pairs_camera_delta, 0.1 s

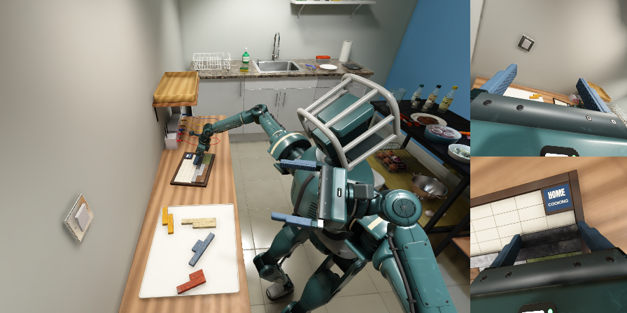R -230 3 1411, -40 71 58, 10 -59 80, 103. L 97 67 484, -96 -12 27, 24 -84 48, 110. Base. Camera 880, 1 -80 -60

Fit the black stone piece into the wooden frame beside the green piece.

R: position x=+0 y=+0 z=+0 rotation rx=-0.1 ry=+0.0 rz=-0.1 grip=+7 | base forward=+0 left=+0 turn_left=+0.0
